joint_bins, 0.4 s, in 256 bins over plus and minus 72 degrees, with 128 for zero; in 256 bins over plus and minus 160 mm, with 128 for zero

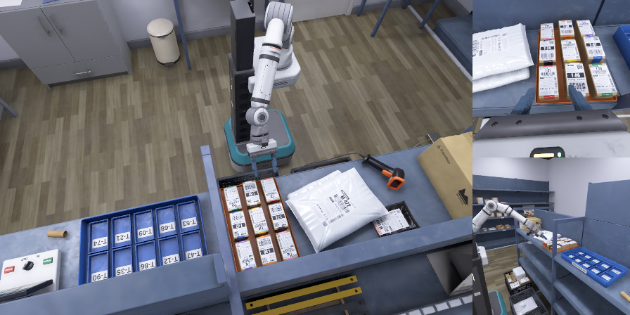R joints 117 39 87 56 23 -76, -213 -693 112, 1 -70 -72, -100 -3 2, 68. Torso joints 547. Base. Camera -420 -1136 1112, 9 47 -88, 98 -22 -1

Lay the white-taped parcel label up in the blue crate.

136 134 119 129 133 127 158 128 128 128 128
